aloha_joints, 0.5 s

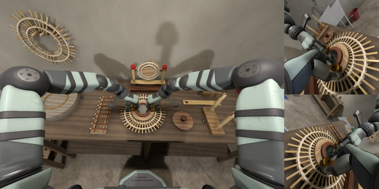R joints 118 16 26 91 -8 -32 -89, 498 -60 82, 0 -1 -100, -4 100 -1, 19, tips 12 17 104, 12 61 105, 6 37 62, -8 34 55. L joints 112 22 40 91 8 -30 -95, 499 51 80, -1 0 -100, 0 100 0, 19, tips 12 -17 104, 13 -61 105, 6 -36 62, -9 -33 55. Torso joints 770. Base. Head 0 50. Camera 133 0 648, 64 0 -77, 0 -100 0
[1.961, 0.379, 0.693, 1.583, 0.148, -0.526, -1.664, 0.23, 0.012, -0.017, 0.104, 0.013, -0.061, 0.105, 0.006, -0.036, 0.062, -0.009, -0.033, 0.055, 2.055, 0.279, 0.455, 1.592, -0.132, -0.551, -1.557, 0.24, 0.012, 0.017, 0.104, 0.012, 0.061, 0.105, 0.006, 0.037, 0.062, -0.008, 0.034, 0.055, 0.770, 0.000, 0.000, 0.000, -0.001, 0.879]

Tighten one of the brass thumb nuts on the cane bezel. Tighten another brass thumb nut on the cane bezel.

[1.998, 0.408, 0.823, 1.930, 0.485, 0.300, -0.755, 0.14, 0.013, -0.022, 0.104, 0.013, -0.057, 0.105, 0.006, -0.037, 0.061, -0.009, -0.034, 0.055, 1.877, -0.021, 0.319, 1.052, -0.395, -1.337, -2.101, 0.13, 0.012, 0.023, 0.104, 0.012, 0.055, 0.105, 0.006, 0.037, 0.061, -0.008, 0.033, 0.055, 0.771, 0.000, 0.000, 0.000, -0.001, 0.879]
